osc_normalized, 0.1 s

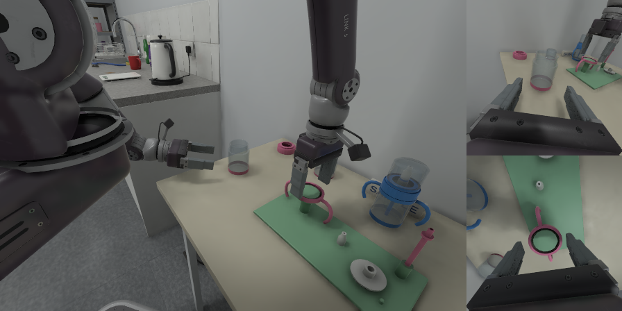R 335 -490 91, 1 -1 -100, -74 67 -1, 84. L 437 -197 57, 33 -93 -18, -94 -34 1, 84. Base. Camera -95 -421 399, 83 23 -51, 27 -96 0

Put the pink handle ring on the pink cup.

[-0.002, 0.000, -0.029, 0.000, 0.000, 0.000, -0.79, 0.000, 0.000, 0.000, 0.000, 0.000, 0.000, -0.79, 0.000, 0.000, 0.000]
